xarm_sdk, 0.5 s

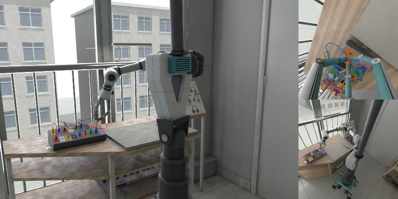R 647 -65 127, 33 17 -93, -93 22 -29, 6, tips 0 -8 198, 10 5 199, -7 5 199. Base. Camera -628 870 533, 65 -73 -18, -75 -66 -1
arm.set_servo_cartesian([647.2, -65.4, 127.4, -162.7, 13.2, -99.2])
arm.set_gripper_position(27)
arm.move_thumb(0.0, -7.5, 198.5)
arm.move_index(10.2, 5.3, 198.7)
arm.move_middle(-7.2, 4.7, 198.6)
base.move(0.0, 0.0, 0.0)

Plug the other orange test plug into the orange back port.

arm.set_servo_cartesian([649.1, -65.0, 119.5, -160.4, 11.4, -96.4])
arm.set_gripper_position(0)
arm.move_thumb(0.0, 0.3, 195.5)
arm.move_index(-0.9, -0.6, 194.6)
arm.move_middle(2.9, -2.1, 194.5)
base.move(0.1, -0.1, 0.0)
